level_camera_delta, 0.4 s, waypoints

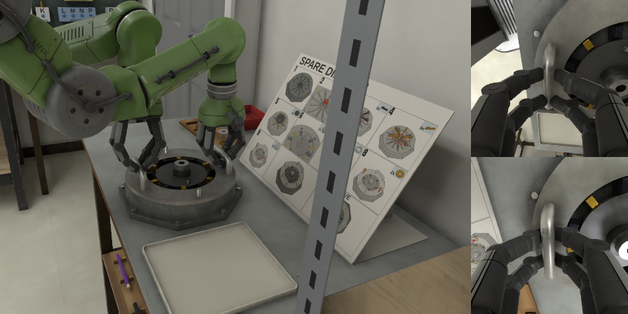R -9 401 799, 2 99 10, -90 7 -44, 0, tips 18 -6 146, 18 4 146, -18 5 146, -18 -5 145. L -169 381 719, 2 98 -20, 90 7 43, 7, tips 19 11 146, 18 -12 148, -18 -9 146, -18 8 145. Base. Camera 472, 3 44 90, 100 -6 0

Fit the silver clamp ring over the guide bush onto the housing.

R500500500501500500525t500485501i500517500m500515500r500485501 L500502499502500501506t500503500i500497500m500498500r500503500 B500500500
